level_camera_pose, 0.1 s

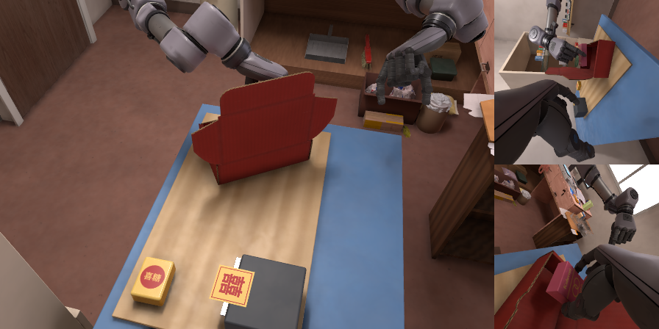R 53 579 668, 14 93 -33, 97 -6 23, 33, tips 15 11 124, 23 74 125, 5 45 62, -12 43 55, -28 40 51. L 318 521 637, 0 67 -74, 99 11 9, 51, tips 15 -2 125, 25 -92 126, 5 -44 74, -11 -40 66, -27 -38 60. Base. Camera 1515, 0 75 66, 100 0 0
R513645417514593467597494523033t500500500i500500500m500500500r500500500l500500500 L580630409500567426599511509051t500500500i500500500m500500500r500500500l500500500 B500500500

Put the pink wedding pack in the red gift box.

R514646416514592465597494523018t501515498i499485497 Lt500500499i501500500m500500499r500500499
